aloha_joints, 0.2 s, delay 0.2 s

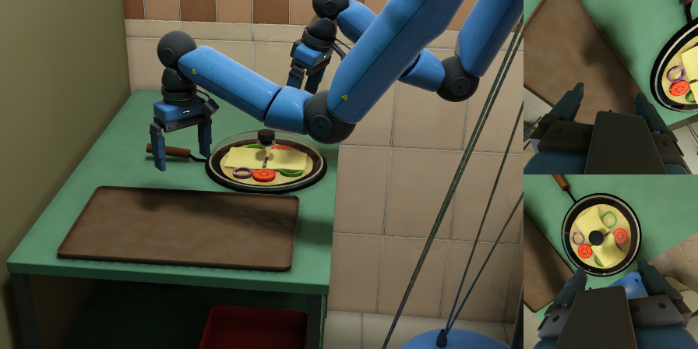R joints -35 16 112 -8 -113 25, 478 28 180, 28 3 -96, 10 -100 -1, 94. L joints 12 26 86 0 -112 -30, 569 320 115, 0 0 -100, -31 -95 0, 94. Torso joints 663. Base. Camera -372 1337 786, 52 -72 -46, -81 -59 0
[0.212, 0.450, 1.497, 0.003, -1.946, -0.523, 1.00, -0.614, 0.283, 1.946, -0.147, -1.972, 0.445, 1.00, 0.663, 0.000, 0.000, 0.000]

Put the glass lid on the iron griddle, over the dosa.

done
